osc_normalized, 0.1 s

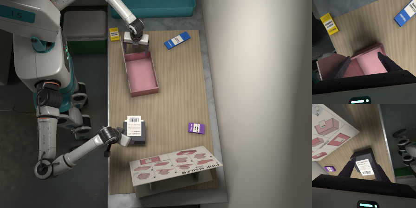R 359 -435 150, 28 12 -95, -76 63 -14, 62. L 500 73 124, -4 5 -100, 95 -30 -5, 108. Base. Camera 381 -797 1616, 11 33 -94, 98 -20 4

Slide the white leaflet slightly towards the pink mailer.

[-0.072, -0.088, 0.010, 0.103, -0.065, -0.168, 0.22, 0.000, 0.000, 0.000, 0.000, 0.000, 0.000, -0.68, 0.000, 0.000, 0.000]
